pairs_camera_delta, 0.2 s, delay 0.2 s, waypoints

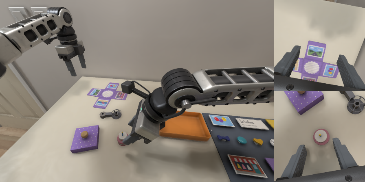R -21 125 343, -49 62 61, 20 -60 77, 51. L -277 -103 535, 0 79 62, 20 -60 77, 71. Base. Head 5 38. Camera 379, 0 -79 -61

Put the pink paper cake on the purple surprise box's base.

R: position x=-23 y=-6 z=+6 rotation rx=+0.0 ry=+0.0 rz=+0.0 | L: position x=+0 y=+0 z=+0 rotation rx=-0.1 ry=-0.5 rz=-0.3 | base forward=+0 left=+0 turn_left=+0.0
